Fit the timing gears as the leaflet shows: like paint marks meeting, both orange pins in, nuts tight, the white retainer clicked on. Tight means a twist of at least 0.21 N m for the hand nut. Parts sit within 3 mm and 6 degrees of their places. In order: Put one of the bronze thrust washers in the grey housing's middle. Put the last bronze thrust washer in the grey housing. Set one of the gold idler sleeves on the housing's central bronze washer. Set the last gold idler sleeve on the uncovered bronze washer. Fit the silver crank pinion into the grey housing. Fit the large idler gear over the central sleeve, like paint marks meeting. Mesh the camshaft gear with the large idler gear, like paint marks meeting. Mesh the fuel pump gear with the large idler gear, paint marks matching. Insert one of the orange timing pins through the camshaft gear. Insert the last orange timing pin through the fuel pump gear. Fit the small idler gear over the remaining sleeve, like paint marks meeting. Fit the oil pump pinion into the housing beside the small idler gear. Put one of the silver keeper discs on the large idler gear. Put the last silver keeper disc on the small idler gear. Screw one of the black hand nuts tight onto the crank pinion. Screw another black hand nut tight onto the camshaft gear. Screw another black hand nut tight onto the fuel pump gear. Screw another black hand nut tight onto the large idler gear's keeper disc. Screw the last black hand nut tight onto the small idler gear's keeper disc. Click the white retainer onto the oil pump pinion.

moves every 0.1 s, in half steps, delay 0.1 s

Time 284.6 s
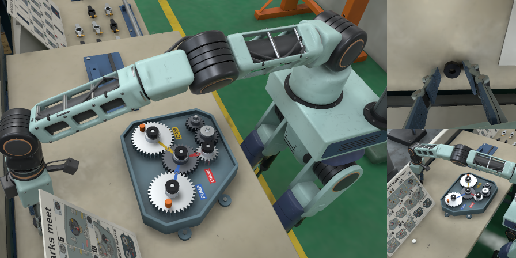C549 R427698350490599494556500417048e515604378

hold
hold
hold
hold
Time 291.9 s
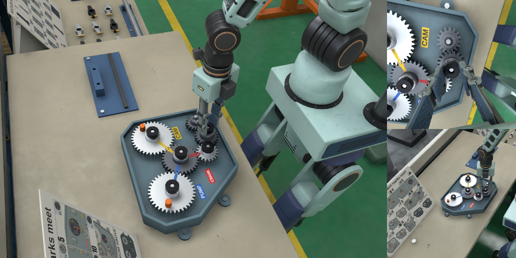C549 R524679410499600500572500570031e570535417

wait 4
R499500498500500500515
R499500498500500500509
hold
hold
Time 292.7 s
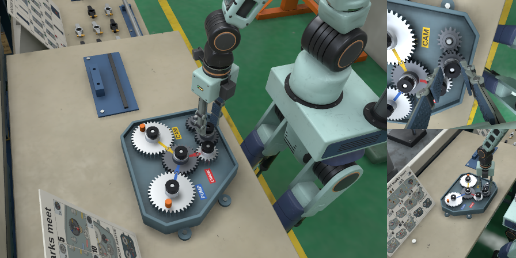C549 R523679410499600500572500570041e570535417

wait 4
R501500502500500500478
hold
R500500500
hold
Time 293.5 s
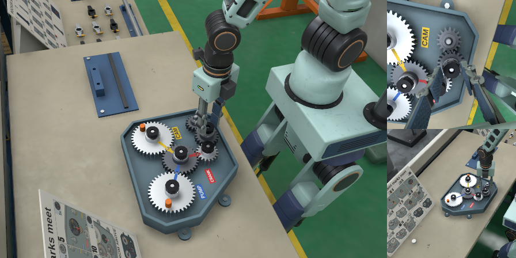C549 R524679410499600500572500570034e570535417

hold
hold
hold
hold
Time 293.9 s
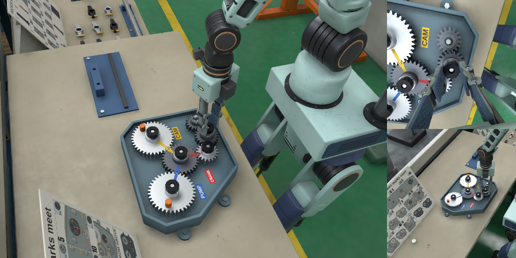C549 R524679410499600500572500570031e570535417

hold
hold
hold
R499500498500500500514
R499500498500500500509
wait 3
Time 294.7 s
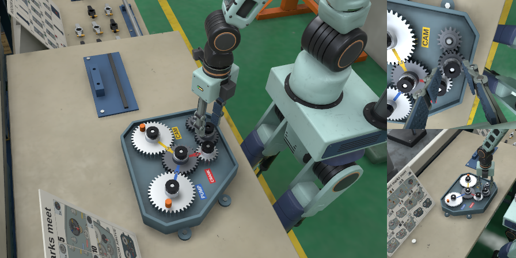C549 R523679410499600500572500570045e570535417

hold
hold
R501500502500500500506
hold
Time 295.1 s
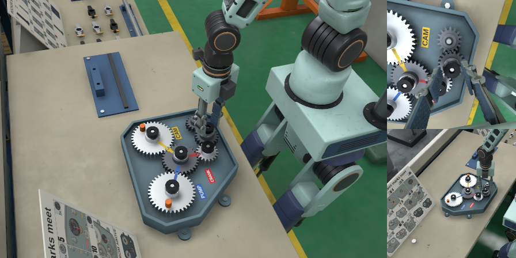C549 R524679410500600500572500570040e570535417

R500500500
hold
hold
R500500500500500500478
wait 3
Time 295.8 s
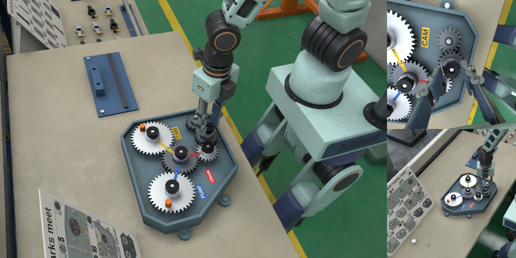C549 R524679410499600500572500570033e570535417

hold
hold
hold
hold
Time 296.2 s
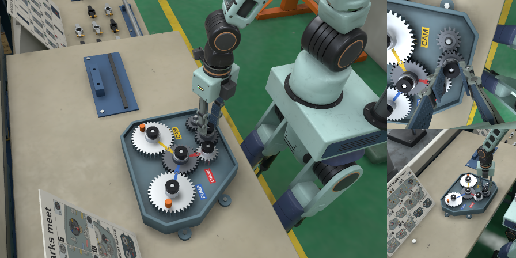C549 R524679410500600500572500570031e570535417

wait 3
R499500498500500500515
R499500498500500500509
hold
hold
R501500502
